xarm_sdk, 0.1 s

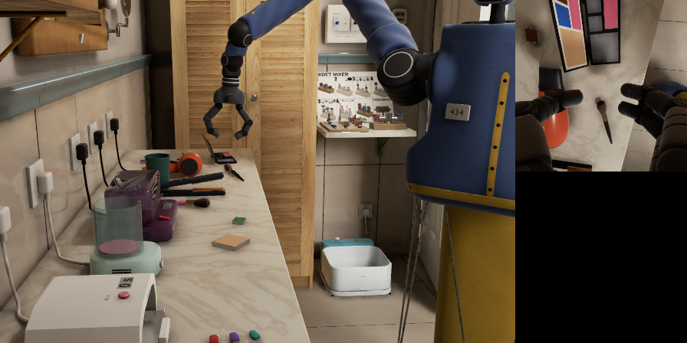R 147 -856 108, 6 -5 -100, -69 72 -8, 53, tips 0 -38 162, 15 37 164, -15 37 164. Base. Camera 1595 424 441, -76 -60 -23, -62 79 0
arm.set_servo_cartesian([146.9, -856.0, 108.0, -175.5, 0.2, -136.5])
arm.set_gripper_position(294)
arm.move_thumb(0.0, -37.9, 162.1)
arm.move_index(15.2, 37.2, 164.4)
arm.move_middle(-15.2, 37.3, 164.1)
base.move(0.0, 0.0, 0.0)

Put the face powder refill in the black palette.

arm.set_servo_cartesian([198.6, -811.2, 108.5, -176.1, 0.8, -139.5])
arm.set_gripper_position(296)
arm.move_thumb(0.0, -38.0, 161.9)
arm.move_index(15.2, 37.9, 164.0)
arm.move_middle(-15.2, 37.8, 164.1)
